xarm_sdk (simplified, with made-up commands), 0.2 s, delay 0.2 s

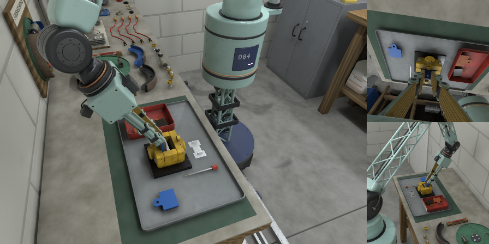R 525 -538 120, 1 48 -88, -100 1 -1, 22. Base. Camera 1028 -633 637, -69 25 -68, 34 94 1
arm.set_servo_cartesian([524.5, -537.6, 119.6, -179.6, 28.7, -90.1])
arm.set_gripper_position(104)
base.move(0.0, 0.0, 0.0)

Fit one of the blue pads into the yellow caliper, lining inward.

arm.set_servo_cartesian([524.7, -533.3, 103.2, -179.9, 11.9, -90.0])
arm.set_gripper_position(0)
base.move(-0.1, 0.0, 0.0)
